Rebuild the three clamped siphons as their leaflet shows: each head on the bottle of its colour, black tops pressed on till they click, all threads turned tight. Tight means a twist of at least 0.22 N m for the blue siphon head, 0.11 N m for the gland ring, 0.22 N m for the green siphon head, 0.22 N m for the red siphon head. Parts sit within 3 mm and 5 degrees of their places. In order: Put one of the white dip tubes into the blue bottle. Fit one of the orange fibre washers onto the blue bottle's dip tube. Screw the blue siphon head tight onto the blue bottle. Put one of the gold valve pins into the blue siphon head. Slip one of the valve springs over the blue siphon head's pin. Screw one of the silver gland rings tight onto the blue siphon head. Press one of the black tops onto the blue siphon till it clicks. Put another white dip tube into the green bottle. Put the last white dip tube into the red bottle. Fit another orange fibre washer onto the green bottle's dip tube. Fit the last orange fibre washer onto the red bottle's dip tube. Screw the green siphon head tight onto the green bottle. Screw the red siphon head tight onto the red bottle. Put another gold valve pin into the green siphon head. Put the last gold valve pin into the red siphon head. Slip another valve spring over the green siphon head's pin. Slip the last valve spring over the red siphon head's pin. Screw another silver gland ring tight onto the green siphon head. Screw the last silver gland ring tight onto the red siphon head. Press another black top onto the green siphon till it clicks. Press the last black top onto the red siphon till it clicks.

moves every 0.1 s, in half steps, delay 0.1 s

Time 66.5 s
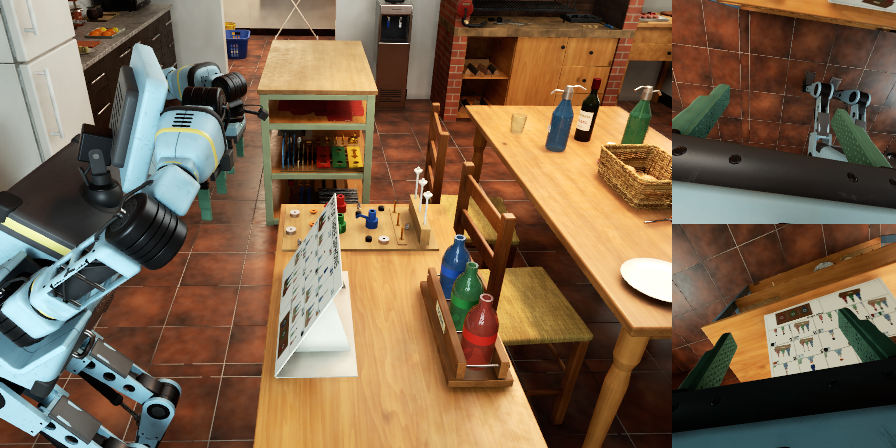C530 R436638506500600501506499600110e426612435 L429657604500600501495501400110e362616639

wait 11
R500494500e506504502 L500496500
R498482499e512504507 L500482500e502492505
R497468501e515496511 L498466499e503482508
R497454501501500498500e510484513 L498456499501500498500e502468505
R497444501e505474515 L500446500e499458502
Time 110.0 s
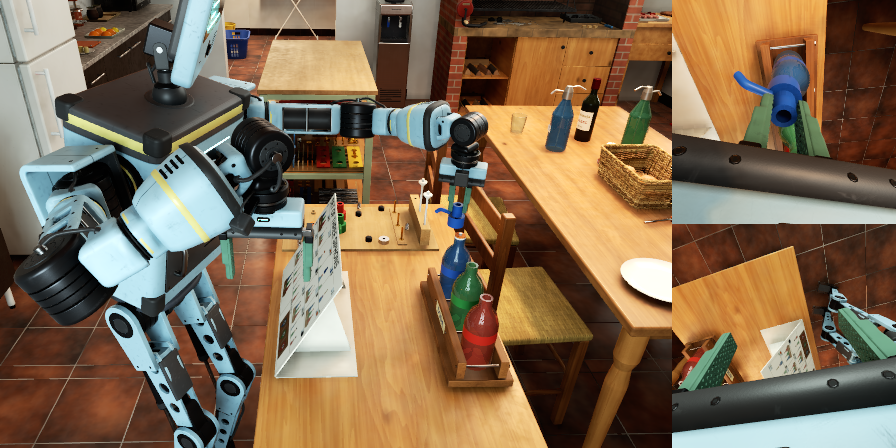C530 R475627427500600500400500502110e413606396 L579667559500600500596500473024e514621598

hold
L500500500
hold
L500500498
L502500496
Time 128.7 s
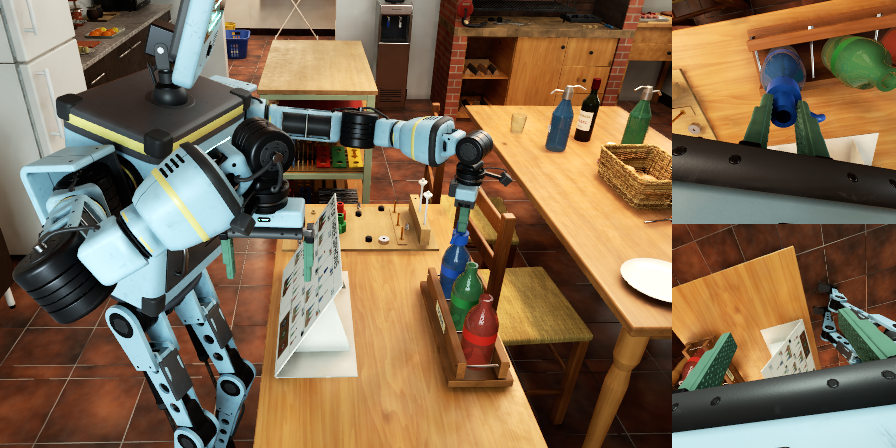C530 R475627427500600500400500502110e413605396 L582676553500600500451500413024e514625590

L495500508502606500500
L497500508502604498500
L497500508502604498500e501492508
L497500508502606498500
L499500510502606498500
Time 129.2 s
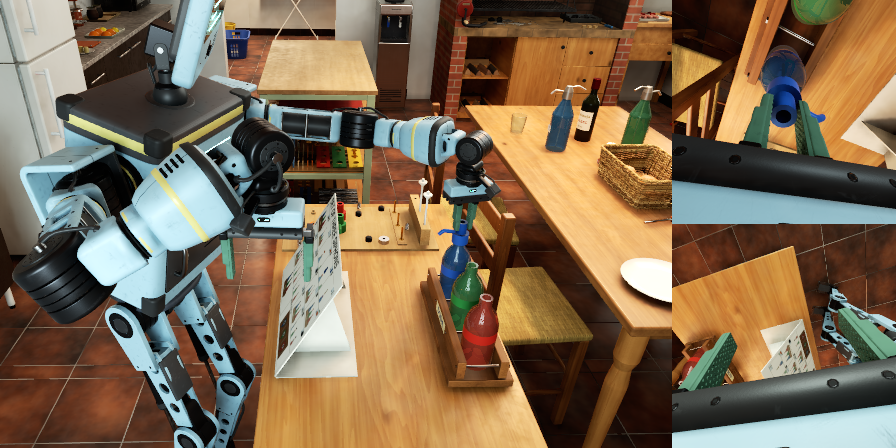C530 R475627427500600500400500502110e413605396 L581676553499600499401499484024e514624590

L499500510502606496500
L501500510502604496500
L501500508502604496500
L503500508502604496500
L503500508500606496500e501494510
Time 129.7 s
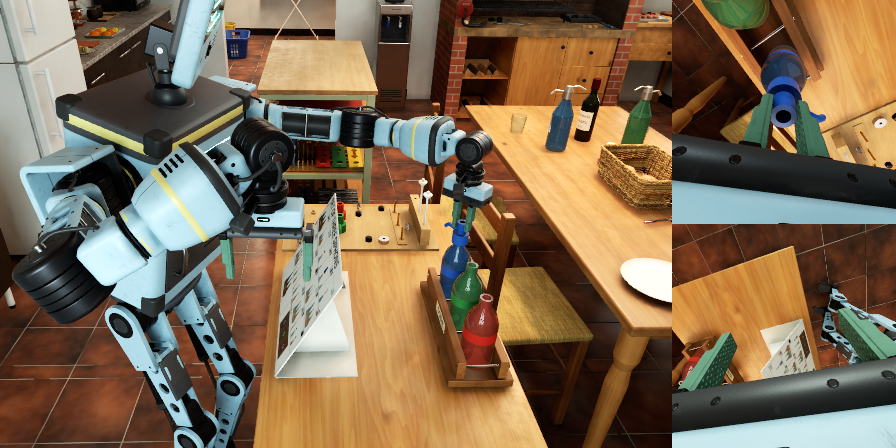C530 R474626427500600500400500502110e413605396 L581676553498600500439499579024e514624590

L503500508500604496500e501492512
L504500506500604496500
L504500506500602496500
L504500504498570496500
L504500504498528496500
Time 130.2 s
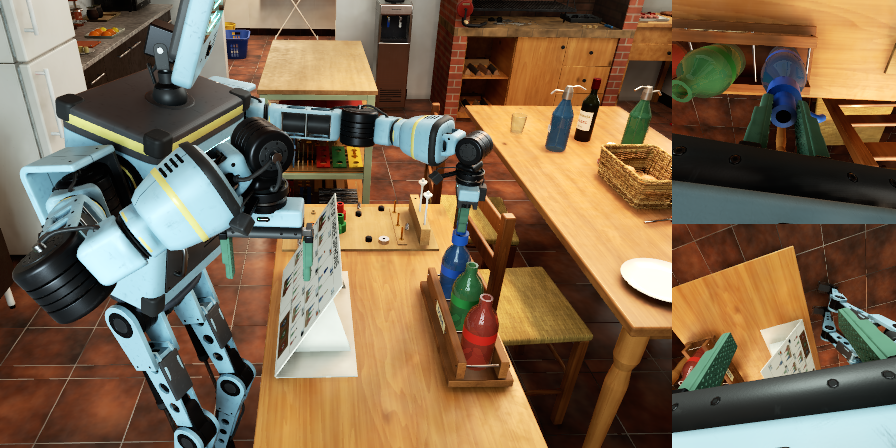C530 R475626427500600500400500502110e413605396 L581676554499600500528500596024e514623590

hold
hold
L500500500500500500500
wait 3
L500500502500500500510
hold
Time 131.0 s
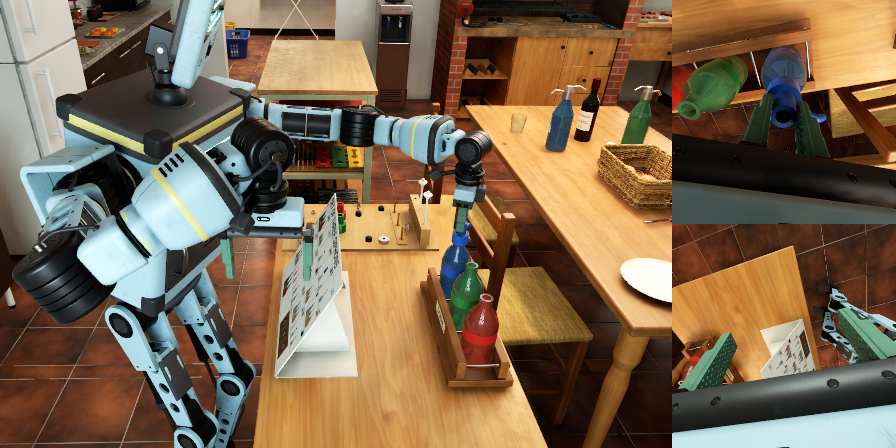C530 R474626427500600500400500502110e413605396 L581676554499600500534500594024e514623591

L500500500
hold
L500500500500490500500
L502500500500452498500
L504500502498416498500
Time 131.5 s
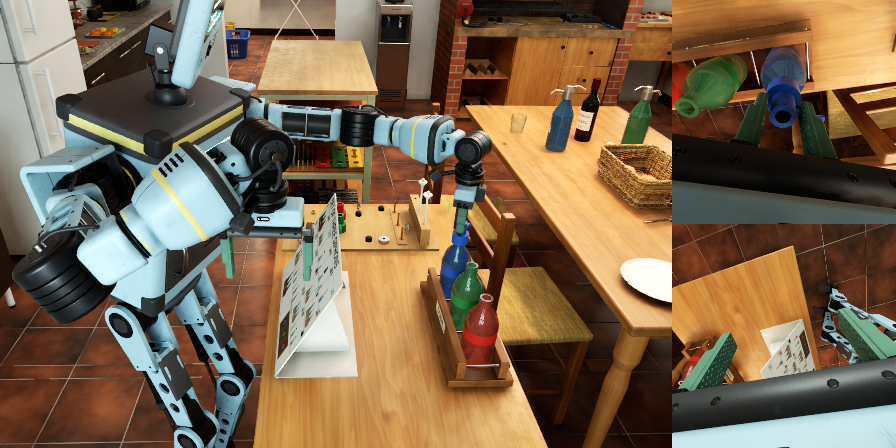C530 R474626427500600500400500502110e413605396 L581676554499600500526500596034e514623591

L502500502498398500500
L502500502500396502500
L500500500500396502500
L500500498500396500500e500496502
L500500500500396500500
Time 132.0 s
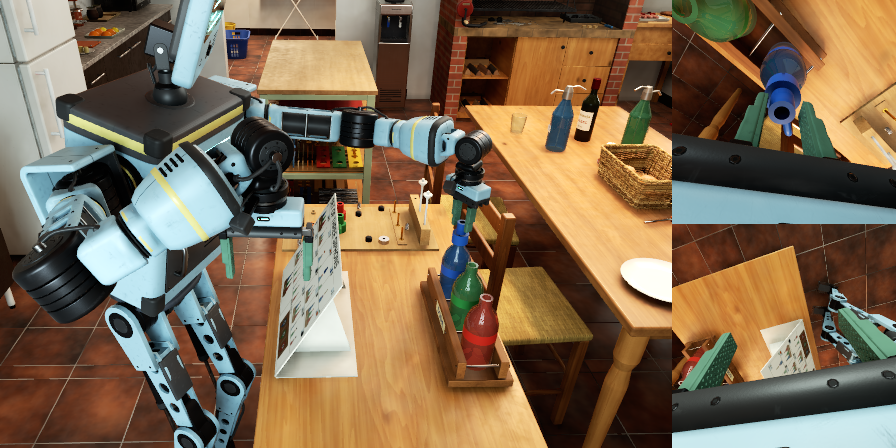C530 R475626427500600500400500502110e413605396 L581676554500600500437500577034e514624591

L500498500500398500500
L500500500500396502500
L500500500498396502500
L500500500498394500500
L500500500500394500500e500498502
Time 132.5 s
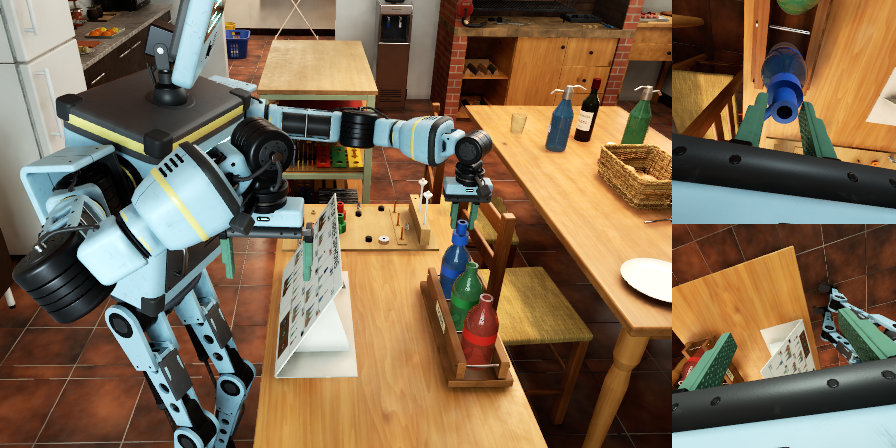C530 R475626427500600500400500502110e413606396 L581676554500600500402500481034e514625591

L500500500500398502500
L500500500500396502500
L500502500500396500500
L500500500500396500500
L500500500498396500500
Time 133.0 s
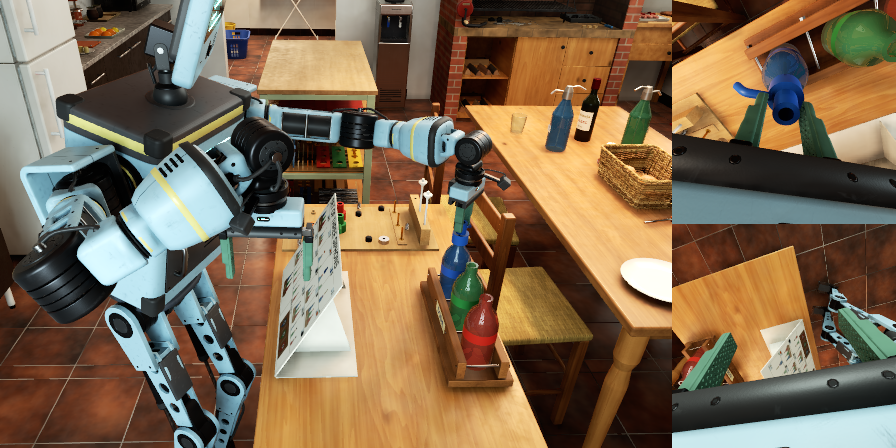C530 R474626427500600500400500502110e413606396 L581676554500600500452500412034e514625591

L500500500498396500500e500498502
L500500500500396502500
L500498500500394502500
L498502500498396502500
L500500500498396500500
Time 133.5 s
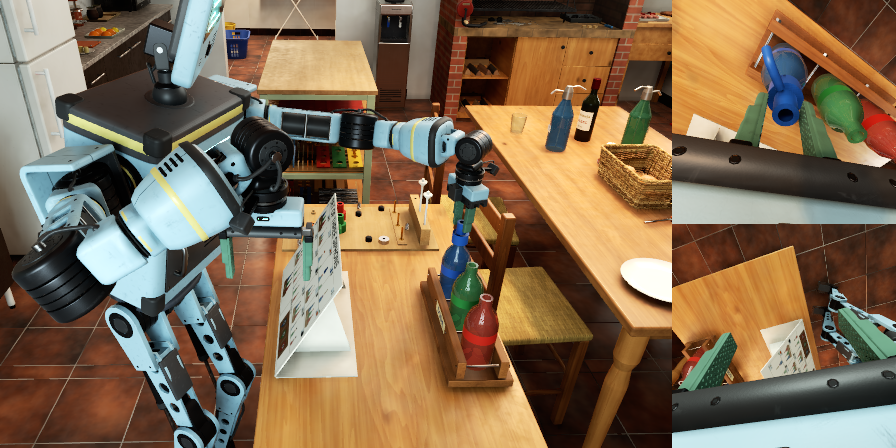C530 R474626427500600500400500502110e413605396 L581676554499600500547501412034e514626590

L502498500500396500500
L500500500500406500500e500498500
L500502500500444500500
hold
L500500500
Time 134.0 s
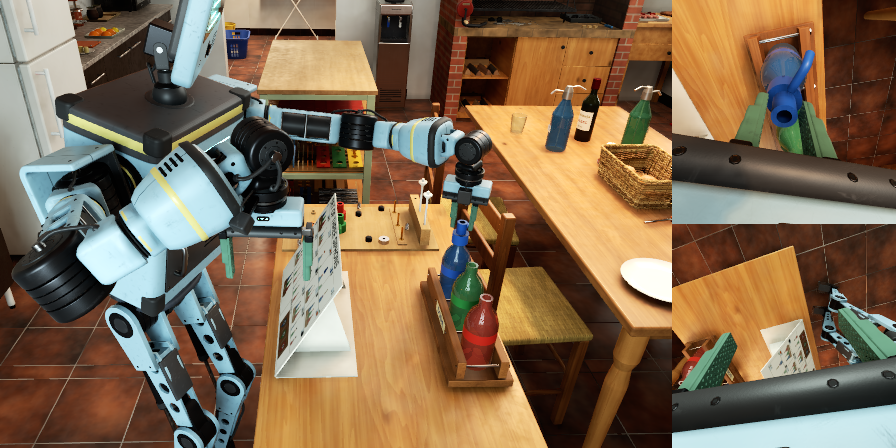C530 R474626427500600500400500502110e413605396 L581676554500600500594500466034e514626590

L500500500500502500466
hold
L500500500500500500500
hold
L498498500500510500500
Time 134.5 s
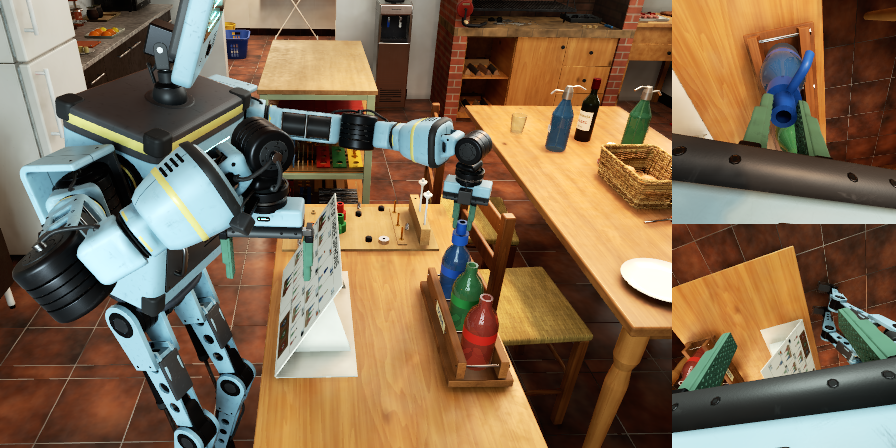C530 R475626427500600500400500502110e413605396 L581676554500600500594500466024e514626590

L498500500500548500500
L498500500500586500500
L498500500500602500500
L498500500500606498500
L496500502500606498500
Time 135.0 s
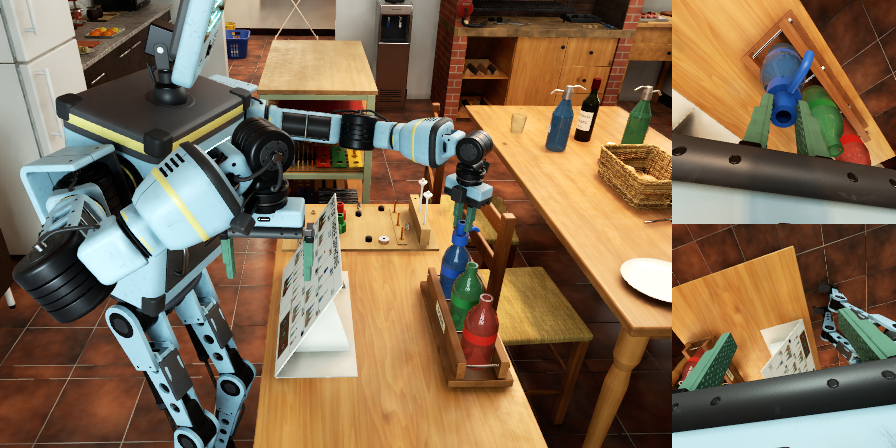C530 R475626427500600500400500502110e413605396 L582676554500600500557500418024e514626590

L496500502502606498500e501494510
L496500502502606498500
L496500504500606498500
L496500504500606498500
L496500506502606500500
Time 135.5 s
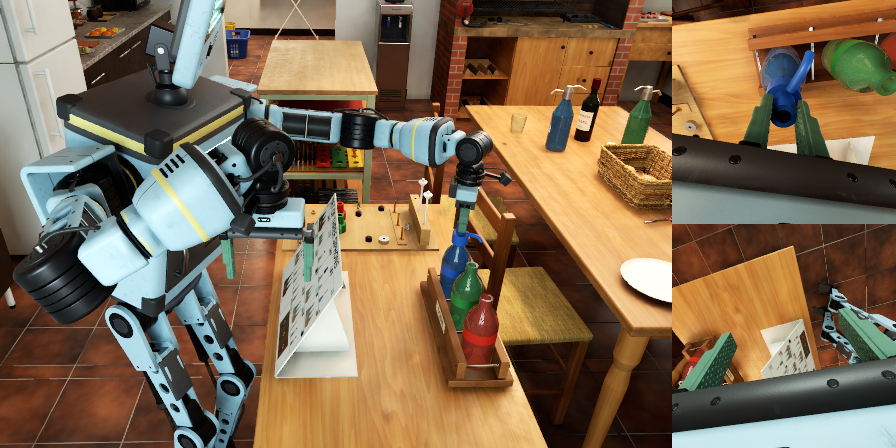C530 R475627427500600500400500502110e413606396 L582676553500600500462500407024e514625590

L496500506502606500500
L498500506502606498500
L497500508502604498500e501492508
L497500508502604498500
L499500508502606498500
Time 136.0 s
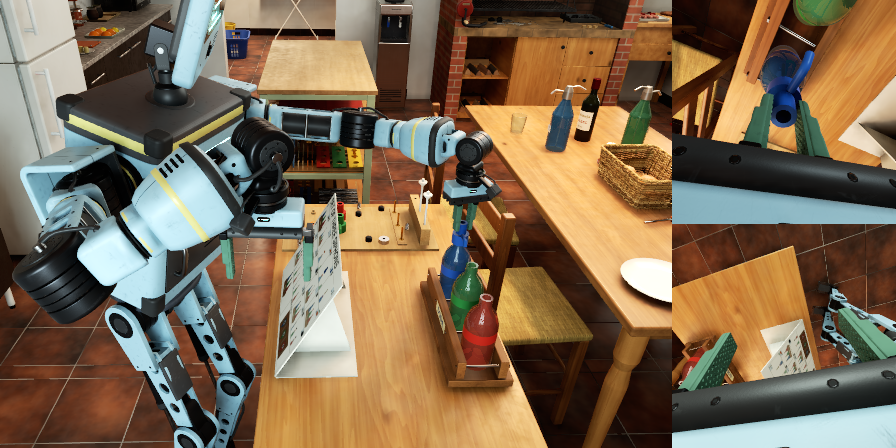C530 R475626427500600500400500502110e413605396 L581676553499600499402499480024e514625590

L499500508502606496500
L501500508502604496500
L501500508502604496500
L501500508502606496500
L503500508500600496500
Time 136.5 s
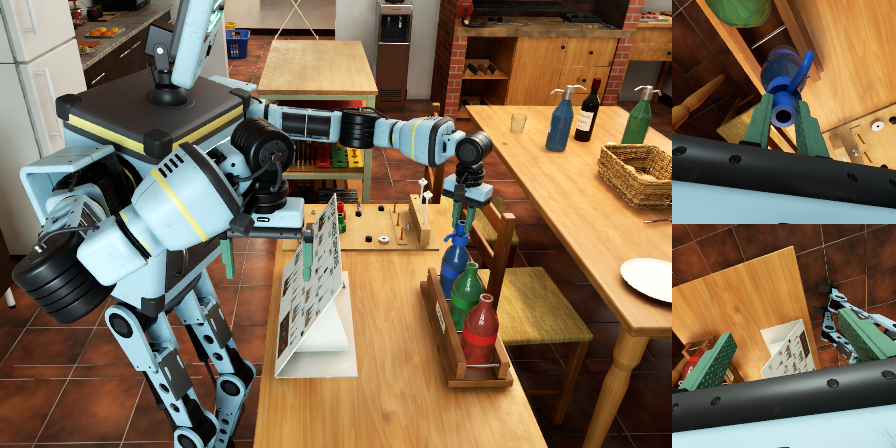C530 R475626427500600500400500502110e413605396 L581676553498600500436499577024e514624590

L504500506500578496500e501492510
L504500506500550496500
L504500506500526496500
hold
hold
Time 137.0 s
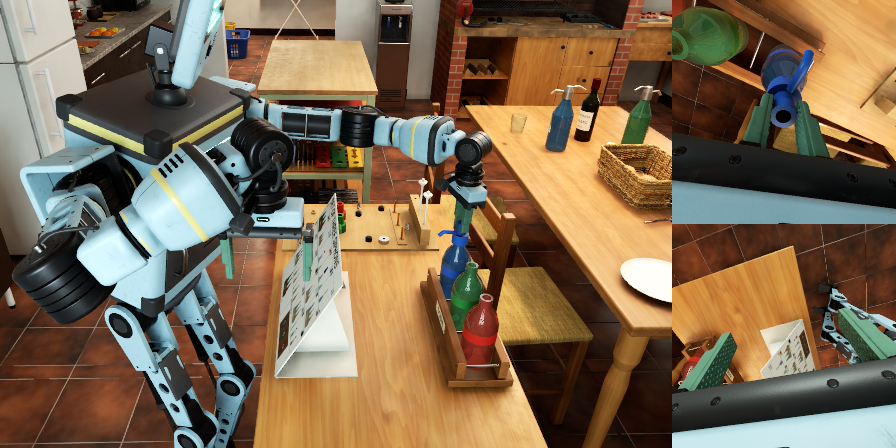C530 R474626427500600500400500502110e413606396 L581676553499600500471500596024e514623591

L500500502500500500500
hold
hold
hold
L500500500
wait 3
L500500500500500500512
hold
hold
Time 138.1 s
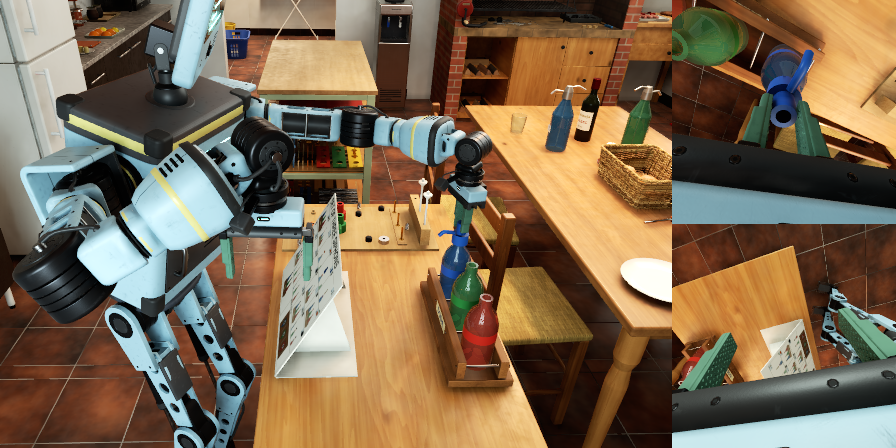C530 R474626427500600500400500502110e413606396 L581676553499600500471500596033e514623591

hold
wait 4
L500500498500502498500
L502500498500504498500
hold
hold
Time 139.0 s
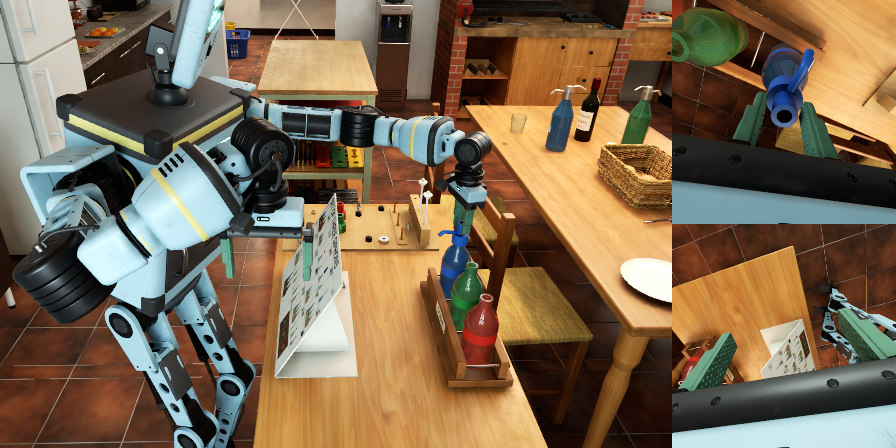C530 R474626427500600500400500502110e413606396 L581676553500600500473500596036e514624591

L502476502
L501454510
L493452536500492500500
L485468563500482500486
L479482589500472500500
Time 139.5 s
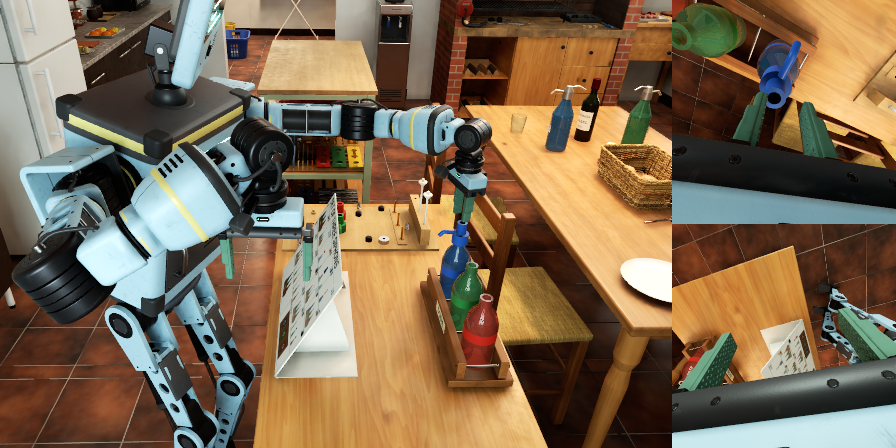C530 R474626427500600500400500502110e413606396 L580668558500600500469500595036e514620594

L476492602500466502500
L473502606500464502500
L473506606500462500500e468504600
L473510606500462500500e462502593
L473512606498462502500e459504585
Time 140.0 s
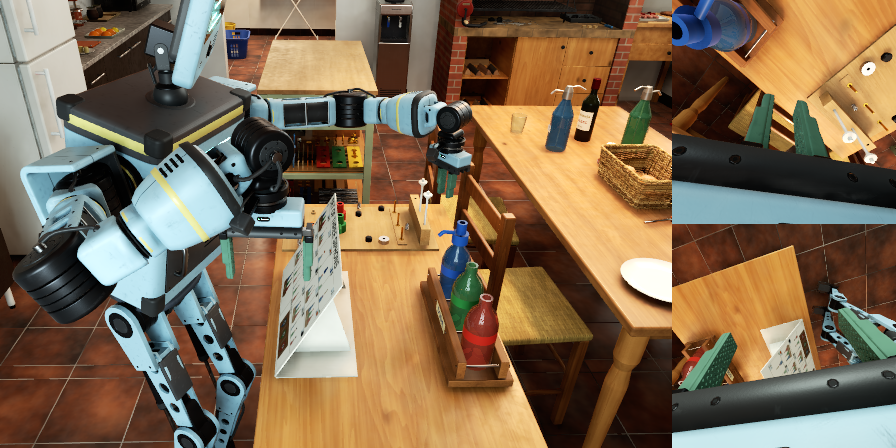C530 R474626427500600500400500502110e413606396 L573668589501600501437500578022e506622627

L474516604498462502500
L474520604500462502500
L474522602500462500500
L476524602500462500500
L476528604500462502500
